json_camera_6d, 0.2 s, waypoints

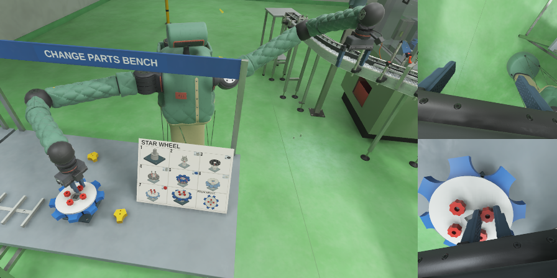R -558 208 1039, -3 75 66, 44 -58 68, 23. L 656 -351 1121, -3 75 66, -99 7 -12, 110. Base. Camera 970, 3 -75 -66
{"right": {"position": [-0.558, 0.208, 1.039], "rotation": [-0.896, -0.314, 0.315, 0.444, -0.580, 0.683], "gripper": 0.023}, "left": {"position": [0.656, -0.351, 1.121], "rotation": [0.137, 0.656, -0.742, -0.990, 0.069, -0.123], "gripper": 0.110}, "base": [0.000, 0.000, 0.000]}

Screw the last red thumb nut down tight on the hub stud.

{"right": {"position": [-0.557, 0.208, 1.040], "rotation": [-0.918, -0.283, 0.279, 0.396, -0.596, 0.698], "gripper": 0.033}, "left": {"position": [0.655, -0.351, 1.121], "rotation": [0.138, 0.656, -0.742, -0.990, 0.069, -0.123], "gripper": 0.110}, "base": [0.000, 0.000, 0.000]}
